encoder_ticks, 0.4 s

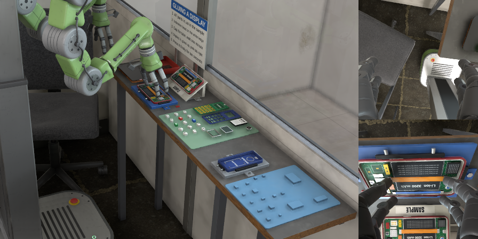R joints -24 -14 26 103 128 127 67, 437 -65 36, 26 0 -97, 0 100 0, 83, tips 19 -50 147, 18 49 147, -18 46 147, -18 -46 147. L joints 23 -35 60 92 69 -158 142, 352 314 78, 0 0 -100, 12 -99 0, 126, tips 18 74 147, 18 -74 147, -18 -74 147, -18 74 147. Torso joints 735. Base. Camera -405 -1746 961, 43 76 -49, 88 -47 5
1770,1888,2345,3225,3508,3497,2811,83,19,-50,147,18,49,147,-18,46,147,-18,-46,147,2313,1647,2730,3094,2834,247,3669,126,18,74,147,18,-74,147,-18,-74,147,-18,74,147,735,0,0,2048

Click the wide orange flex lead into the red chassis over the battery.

1750,1917,2369,3196,3472,3548,2795,78,19,-43,147,18,46,147,-18,45,147,-18,-45,147,2313,1647,2729,3094,2834,248,3668,126,18,74,147,18,-74,147,-18,-74,147,-18,74,147,735,0,0,2048
